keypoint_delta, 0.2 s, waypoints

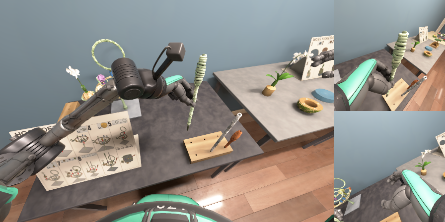R 397 153 281, -78 54 33, 38 0 92, 53, tips 15 13 124, 24 81 125, 7 81 125, -10 40 66, -21 39 59. L 82 269 276, 68 72 -14, -16 -4 -99, 2, tips 15 -37 124, 24 -54 125, 6 -54 125, -10 -43 56, -22 -42 51. Base. Head 3 45. Camera 638, 0 75 66, 100 0 0

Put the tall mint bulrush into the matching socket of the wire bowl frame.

R500500500498500496501500504t500500500i500500500m500500500r500500500l500500500 L478449511502501509499501501t503479492i498510496m499511494r500499500l500500500 E500499
